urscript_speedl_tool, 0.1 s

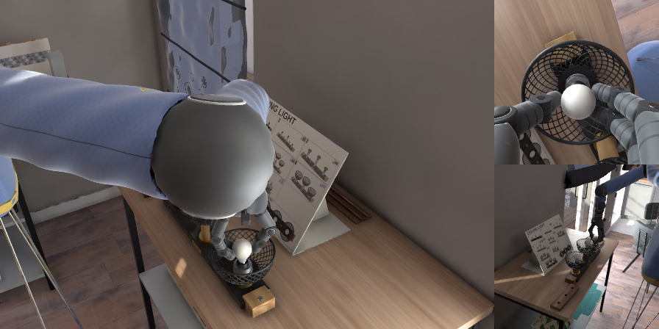R -22 748 791, 1 100 0, -100 1 -8, 35, tips 0 -30 176, 15 28 178, -15 29 178. Base. Camera 877, -1 55 83, 100 2 0

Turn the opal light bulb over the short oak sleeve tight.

speedl(in_tool([0.000, 0.000, 0.000, -0.06, -0.05, 1.05]), a=5)
rq_move(220)
set_thumb([0.000, 0.000, 0.000])
set_index([0.000, 0.000, 0.000])
set_middle([0.000, 0.000, 0.000])
set_base([0.000, 0.000, 0.00])
